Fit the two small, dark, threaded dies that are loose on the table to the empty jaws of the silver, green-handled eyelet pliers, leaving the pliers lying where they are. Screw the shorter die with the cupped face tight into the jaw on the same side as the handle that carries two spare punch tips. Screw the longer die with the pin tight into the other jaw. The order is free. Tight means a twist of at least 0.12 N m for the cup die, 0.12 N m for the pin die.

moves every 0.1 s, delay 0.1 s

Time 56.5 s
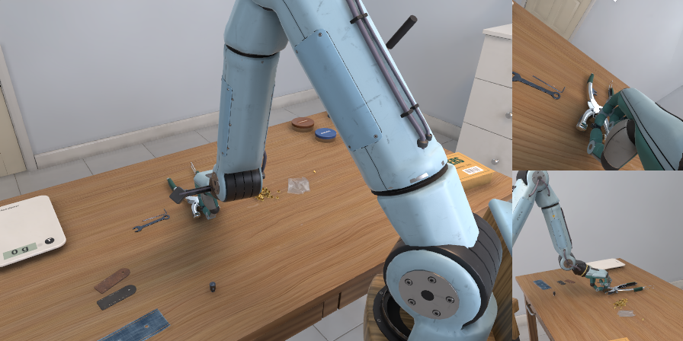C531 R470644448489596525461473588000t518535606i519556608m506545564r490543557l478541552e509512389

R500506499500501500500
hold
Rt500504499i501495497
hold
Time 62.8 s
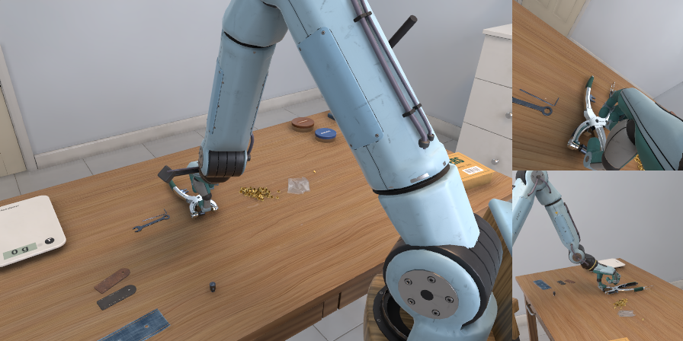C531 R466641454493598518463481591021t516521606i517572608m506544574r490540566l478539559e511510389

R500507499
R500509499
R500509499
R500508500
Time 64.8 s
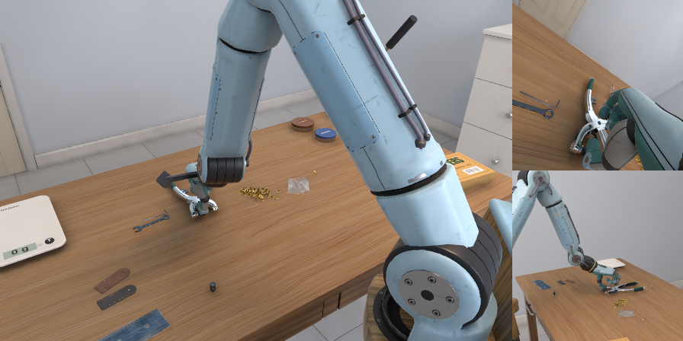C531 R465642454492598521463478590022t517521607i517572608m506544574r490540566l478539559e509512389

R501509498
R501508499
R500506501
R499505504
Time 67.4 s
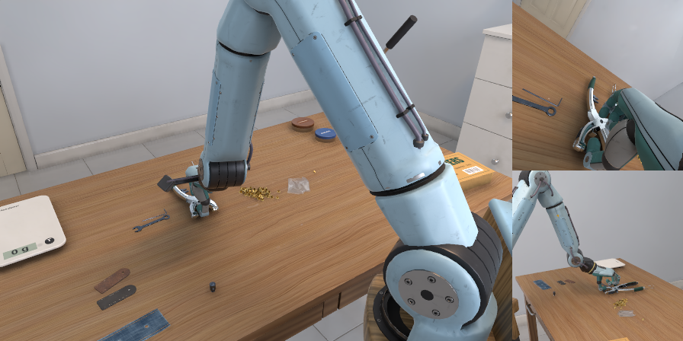C531 R465644454491597521463477590021t516521606i517572608m506544574r490540566l478539559e508513390

R499505503
R498504505
R498504506t501498502
R498504506
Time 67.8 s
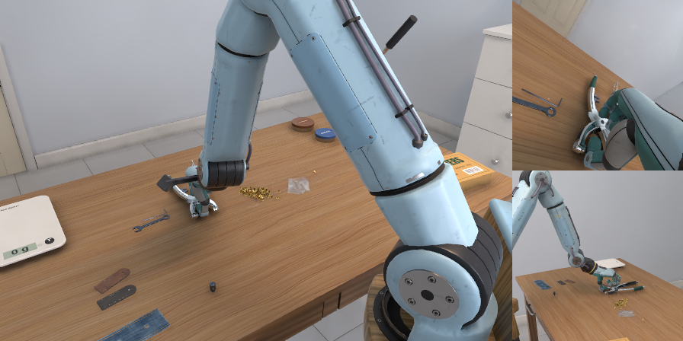C531 R465644455491597520463478590020t516522605i517572608m506544574r490540566l478539559e508513391

R498504506t501498502
R499502504t501498502
R500500502t501498502
R500496500
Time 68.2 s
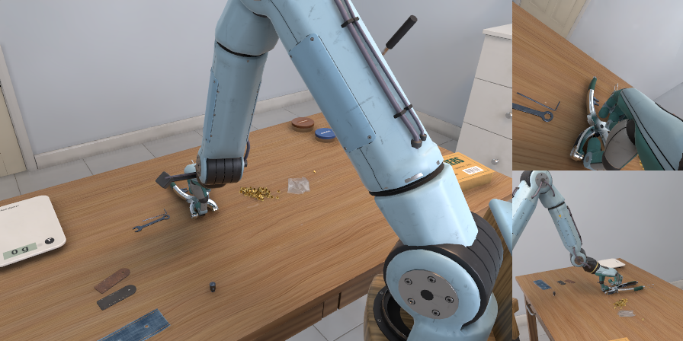C531 R464644457492598520463478590022t516521606i517572608m506544574r490540566l478539559e507514391

R501493498
R502492495t501499500
R504492492t500500499
R504496491t500501499
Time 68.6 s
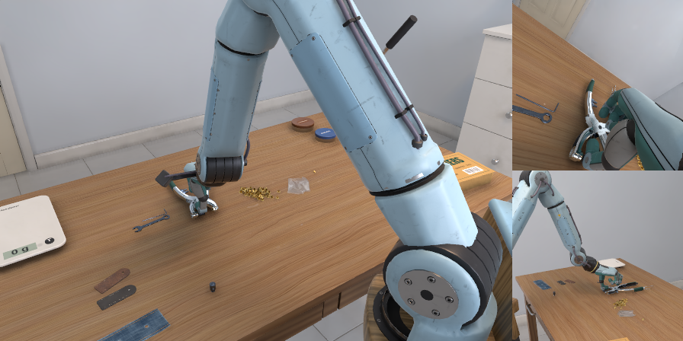C531 R464643457491597521463478590023t517520608i517572608m506544574r490540566l478539559e508513390

R504500492
R502504494
R502507496
R501508498
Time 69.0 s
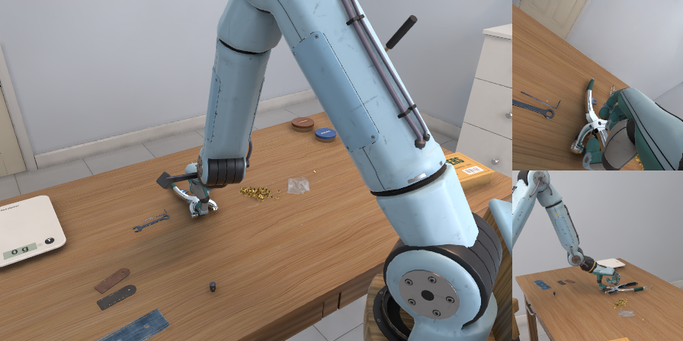C531 R465642454491597521463477590022t517520607i517572608m506544574r490540566l478539559e508512389

R501508500
R500506502
R499505504t499499501
R498504506
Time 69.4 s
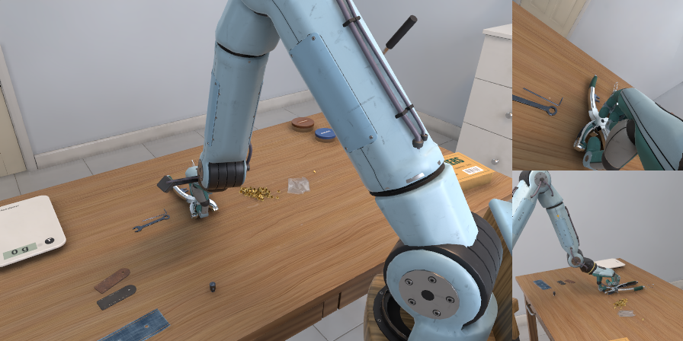C531 R465644454491597521463477590021t517522605i517572608m506544574r490540566l478539559e507513390

R498504507
R498504507
R498504506t500498502
R499502504
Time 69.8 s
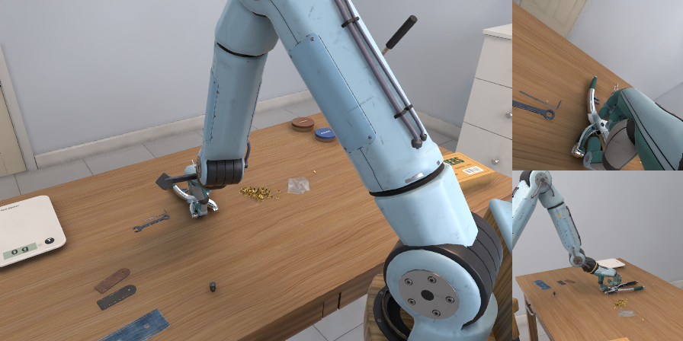C531 R464644456491598520463478590021t516522605i517572608m506544574r490540566l478539559e507514391

R500500502t500498502
R501496500
R501493498
R503492495
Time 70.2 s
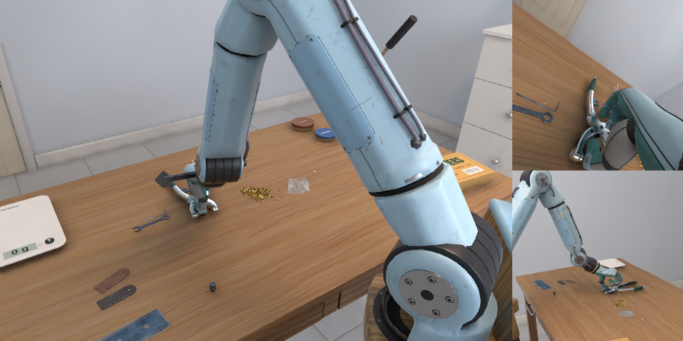C531 R464644457492598520463478590023t517520607i517572608m506544574r490540566l478539559e507514391

R503492493t500501500
R503494493t500501499
hold
hold
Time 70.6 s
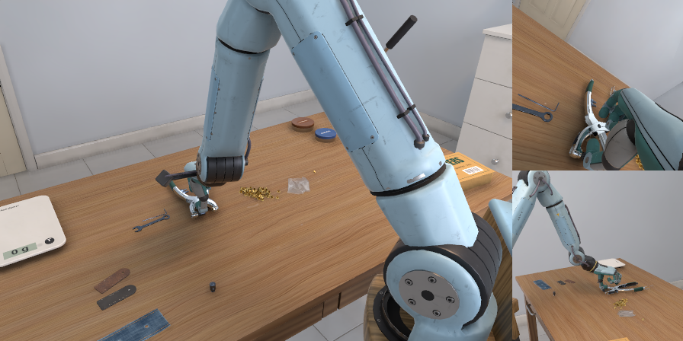C531 R464642455491597521463477590023t516520607i517572608m506544574r490540566l478539559e508512389

hold
hold
R502500497500501500500e501500502
R503502495500502500500
R503505495
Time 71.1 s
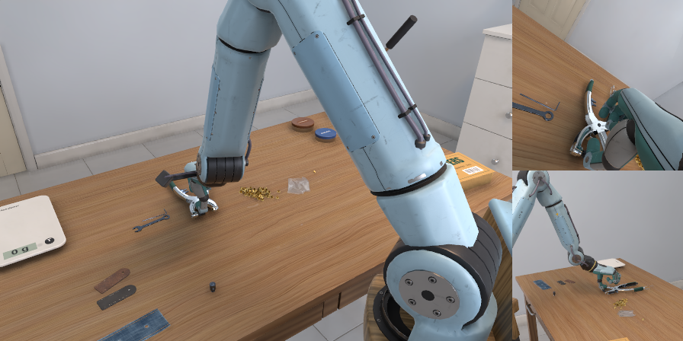C531 R464642455491597521463477590022t517521607i517572608m506544574r490540566l478539559e509512389

R502508497
R500509498500501500500
R500508500
R499505501
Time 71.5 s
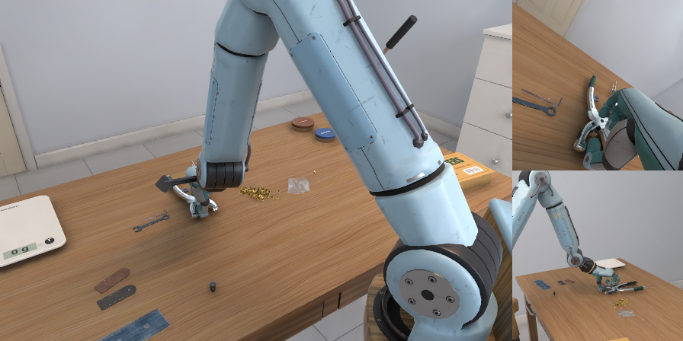C531 R465644454492597521465477591021t516522606i517572608m506544574r490540566l478539559e508513390

R499504504
R498504506500500500500
R498504507
R498504507t501499502
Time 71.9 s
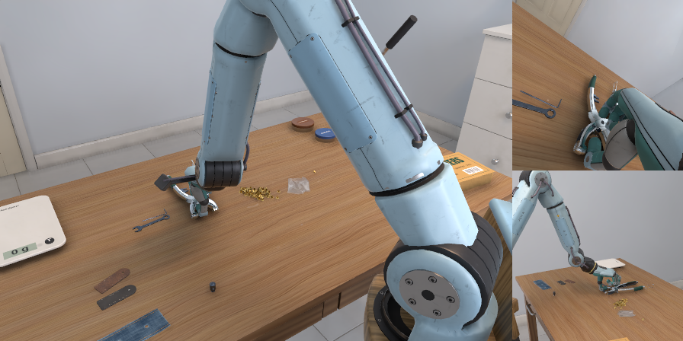C531 R464644455492598520465478591021t516522605i517572608m506544574r490540566l478539559e507513390

R499504506t501498502
R499502504
R500500502t501499502
R500496499
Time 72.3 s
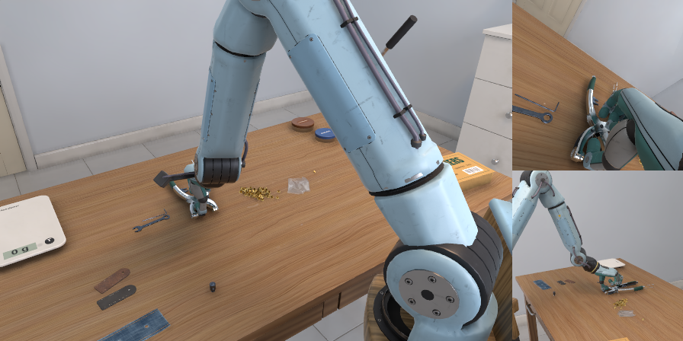C531 R464644457492598520465479591022t516521606i517572608m506544574r490540566l478539559e507514391

R501493498
R502491495
R503492492t501500500
R504495491t500500499
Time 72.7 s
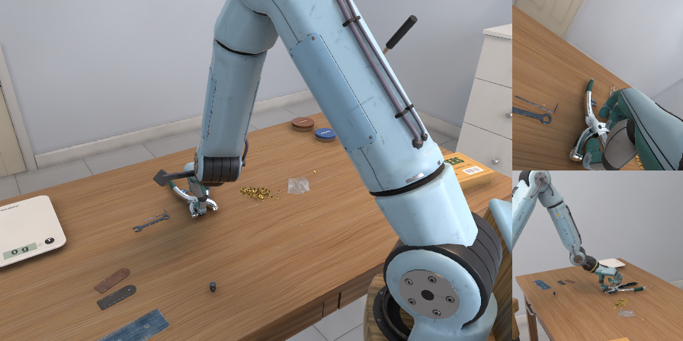C531 R464642456492598520465478591022t517520608i517572608m506544574r490540566l478539559e508513390

R504500491
R503504494t499501499
R501508497
R501509498
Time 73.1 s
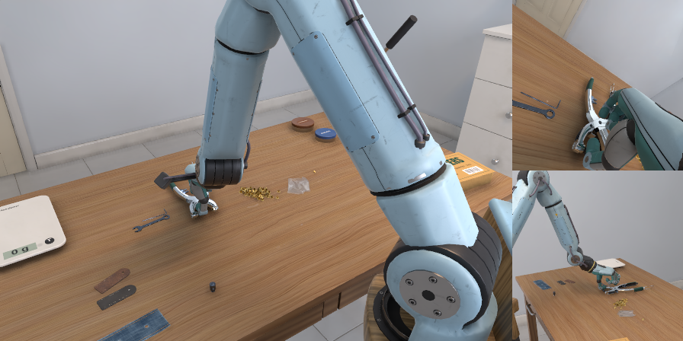C531 R465643454492597521465478591022t517521607i517572608m506544574r490540566l478539559e508512389

R501508500
R500505501t500499500
R499504504
R498504506
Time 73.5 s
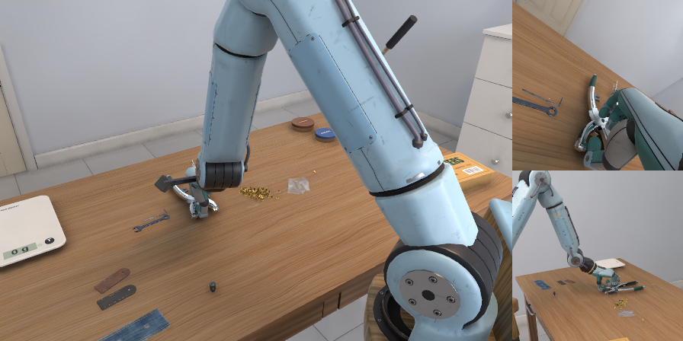C531 R465644454492598521465478591020t516523605i517572608m506544574r490540566l478539559e507513390

R498504507t501498502
R498504507
R499504506t501498503
R499502504
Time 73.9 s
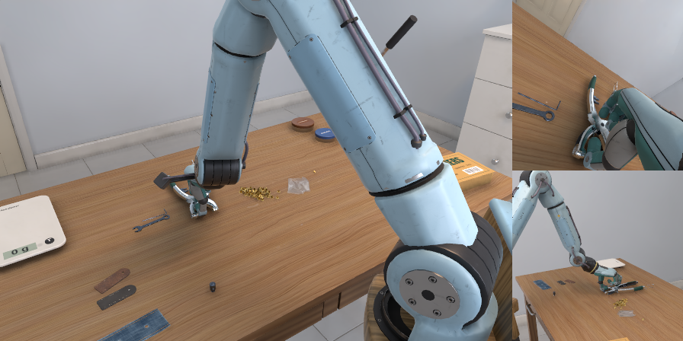C531 R464644456492598520465479591022t516521606i517572608m506544574r490540566l478539559e507514391

R500500502
R501496500
R501493498
R502491495
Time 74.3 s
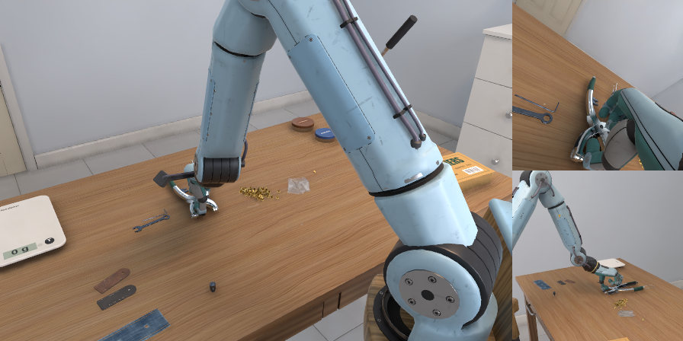C531 R464644457492598520465479591023t517520608i517572608m506544574r490540566l478539559e507514391

R503492493
R503494494t500501499
hold
R501498498
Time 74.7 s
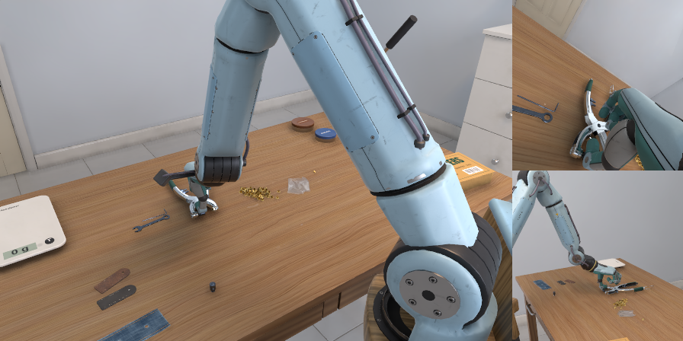C531 R464642455492597521465478591023t517520607i517572608m506544574r490540566l478539559e508512389

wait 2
R501500496500498500500
R502502494500497500500
R502505494
R502507497
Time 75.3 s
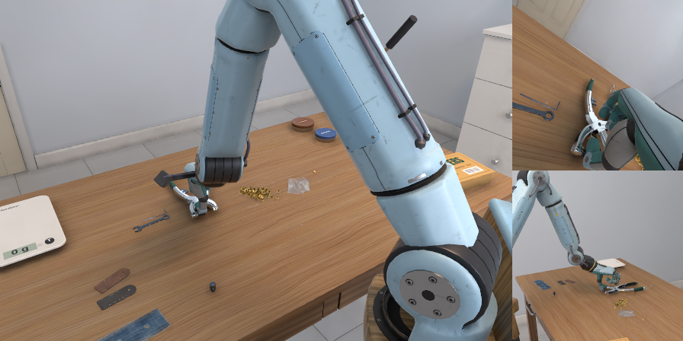C531 R464642454492597521464478591022t517521607i517572608m506544574r490540566l478539559e508512389

R501509498
R501508499
R500505501
R499504504
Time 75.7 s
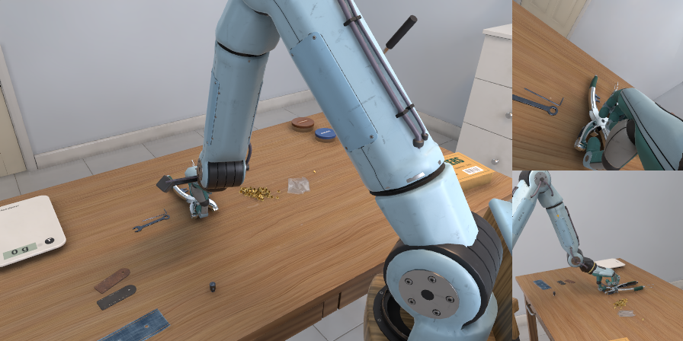C531 R465644454491597521463478590021t517522606i517572608m506544574r490540566l478539559e508513390

R498504506
R497504507
R498504506t499498502
R498504506
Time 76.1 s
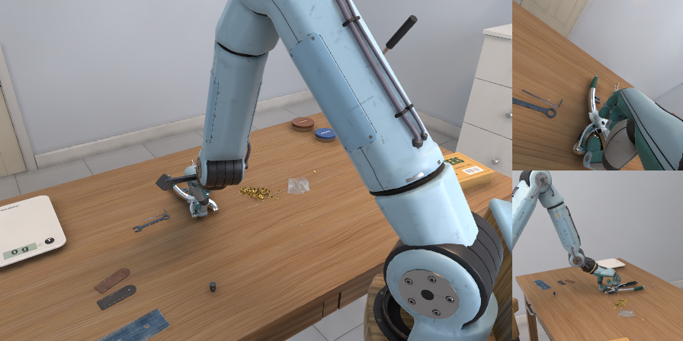C531 R464644455492598520463478590021t517522605i517572608m506544574r490540566l478539559e508513391

R499502504
R500499502
R501496499
R501492498
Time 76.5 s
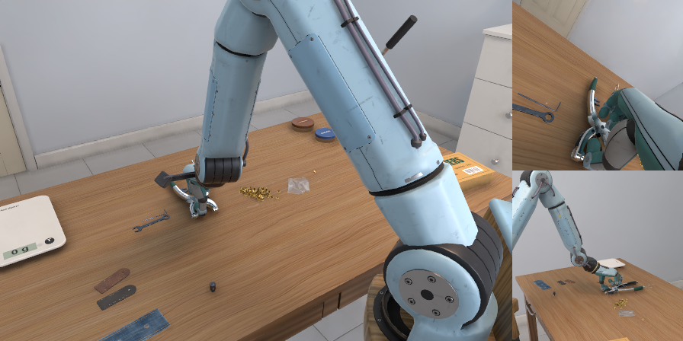C531 R463644457492598519463479590022t516521607i517572608m506544574r490540566l478539559e507514391

R502490495t501501500
R504491492t501501499
R504496491
R504500492
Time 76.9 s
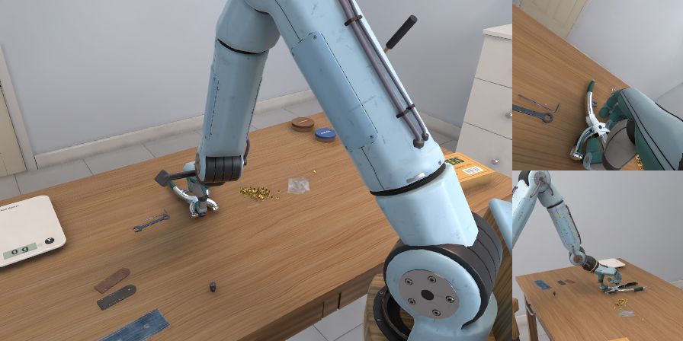C531 R464642456491598520463478590022t517521607i517572608m506544574r490540566l478539559e508512390

R502504494
R502507497
R501508498
R501508500
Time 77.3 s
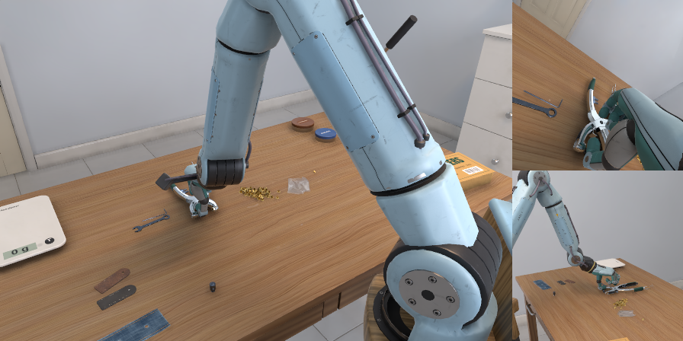C531 R465643454491597521463478590022t517521606i517572608m506544574r490540566l478539559e508512390

R500505501
R499502504
R498502505
R497502506t500498502
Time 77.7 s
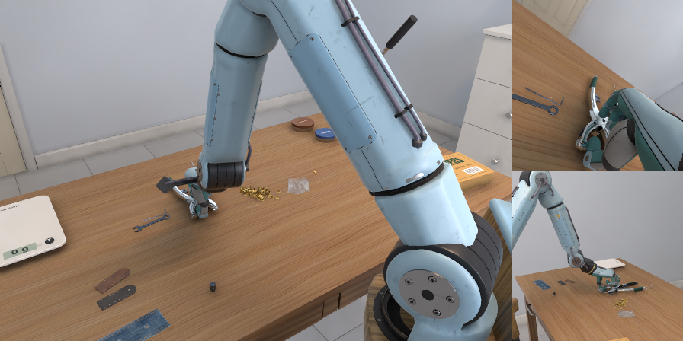C531 R465645454492598520463478590021t517522605i517572608m506544574r490540566l478539559e507513391

R498502506
R498502506
R499500504t500498502
R500498502
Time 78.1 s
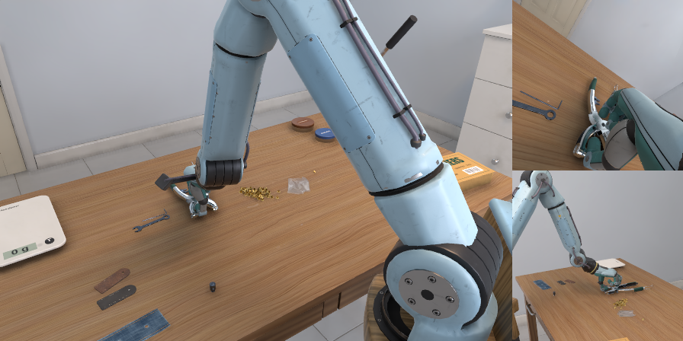C531 R464644456492598520463478590021t517522606i517572608m506544574r490540566l478539559e507514391

R501494499
R501491498
R502490495
R503491493t500500499
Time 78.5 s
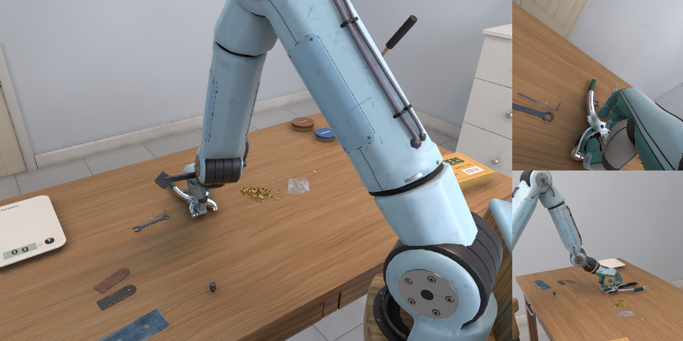C531 R463644456492598520463478590023t517520607i517572608m506544574r490540566l478539559e507513391

R503494493t500501499
hold
hold
hold
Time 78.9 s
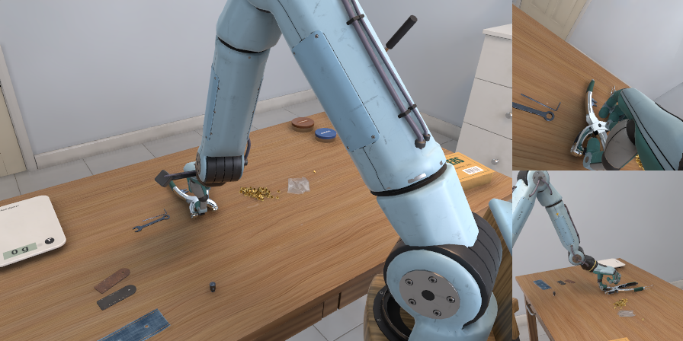C531 R464642455491598521463478590022t517521606i517572608m506544574r490540566l478539559e509512389

R502500497501501500500
R503502496501502500500
R503505496
R502508497500502500500
R501509498
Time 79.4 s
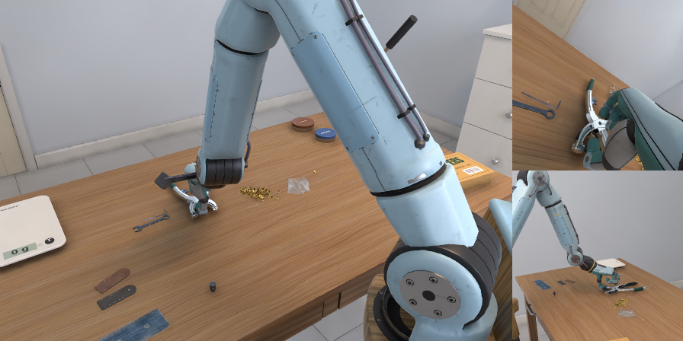C531 R465642454492597521464477591022t517521606i517572608m506544574r490540566l478539559e508512388

R500508499
R499504501
R499502504
R498502506
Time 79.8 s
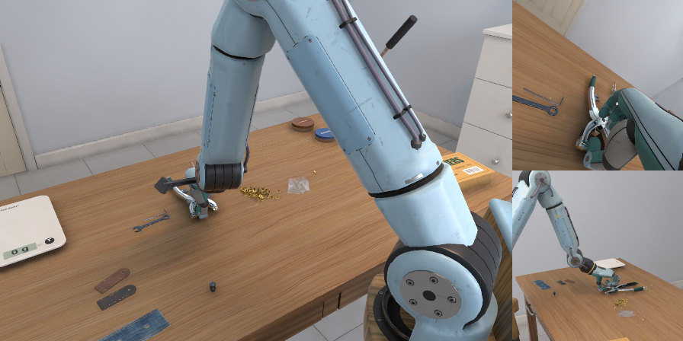C531 R465645454492597521465477591021t516522605i517572608m506544574r490540566l478539559e506514389

R498502507t501498502
R498502506
R499501505t501497502
R499500504t500497502
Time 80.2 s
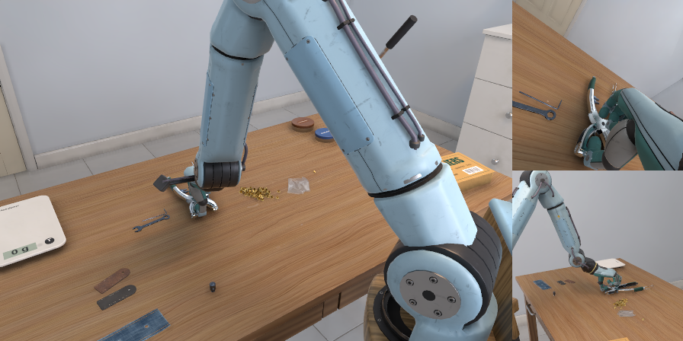C531 R464645456492597521465478591020t516523605i517572608m506544574r490540566l478539559e506514390

R500497502t500496503
R501494500
R501491497
R502490494
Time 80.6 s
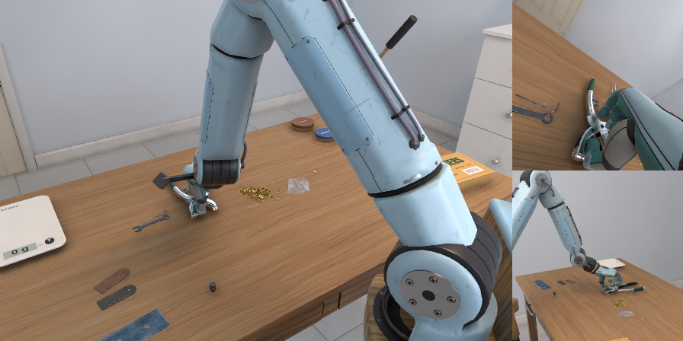C531 R463644457492598521465478591023t517520607i517572608m506544574r490540566l478539559e506514390

R503491492t500501499
R504495491
R504500492t500502498
R503505494t500501499
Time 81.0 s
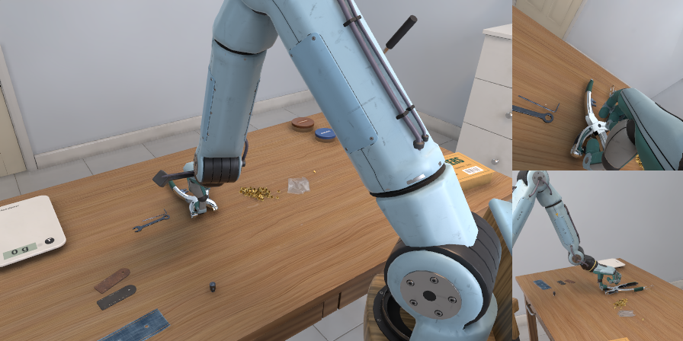C531 R464642455492597521465477591023t517520607i517572608m506544574r490540566l478539559e507512388

R502508497
R501509498
R501507500
R499504502e500504507
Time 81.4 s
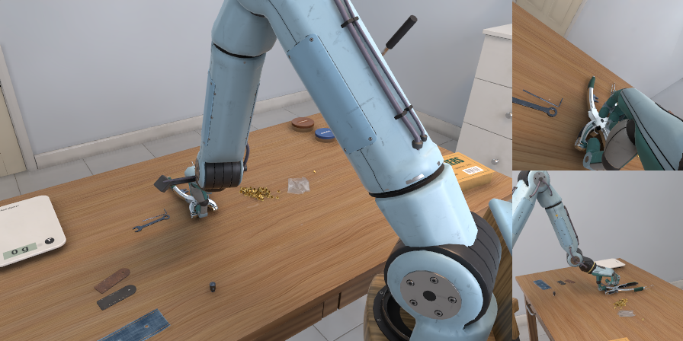C531 R465644454492597521465477591022t517521606i517572608m506544574r490540566l478539559e506513389

R499502504
R498501506
R498501506
R498501507t500498502
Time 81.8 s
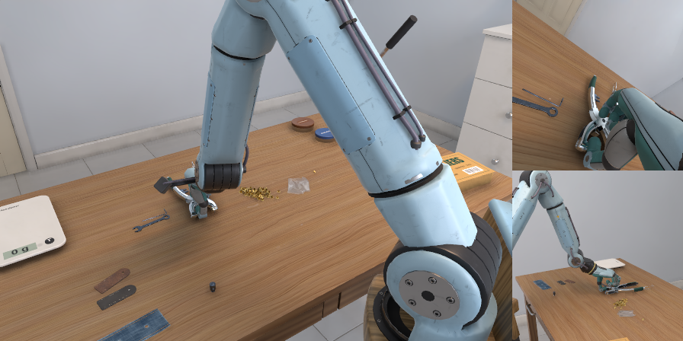C531 R464645454492597521465477591021t516522605i517572608m506544574r490540566l478539559e506514390

R498501506
R499499504t500498503
R500497502
R501494499
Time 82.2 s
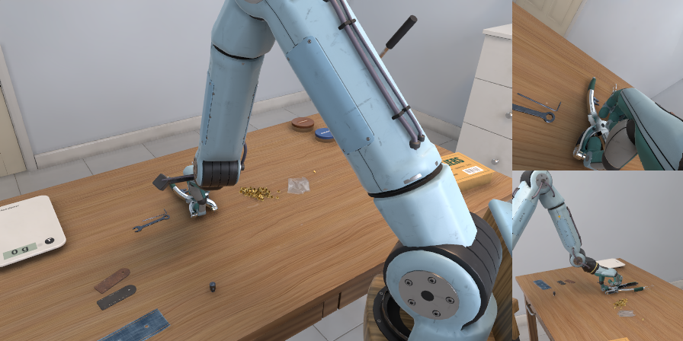C531 R463645456492597521465478591021t516522605i517572608m506544574r490540566l478539559e506514391

R502491498t500497502
R503490495
R504491493t500500499
Rt500501498
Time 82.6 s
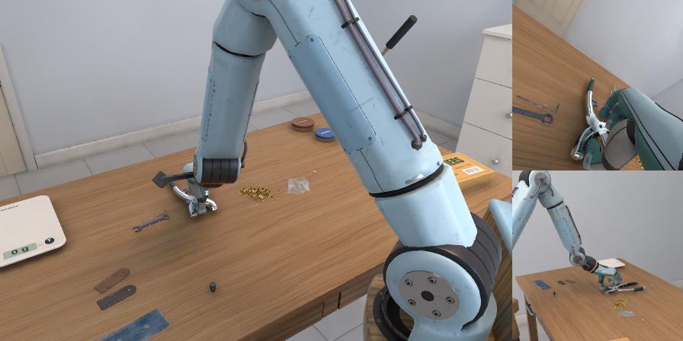C531 R464643456492597521465477591023t516520608i517572608m506544574r490540566l478539559e507513390

R502497496
Rt500501499
hold
hold
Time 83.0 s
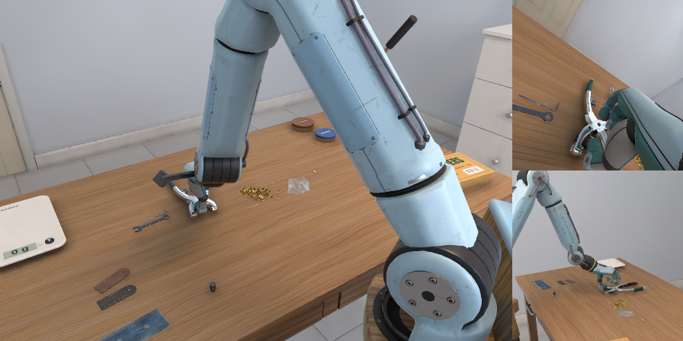C531 R464642455492597521465477591022t516521606i517572608m506544574r490540566l478539559e508512388

R500500497
R500501495
R500505495500499501500
R500508497
R501509499
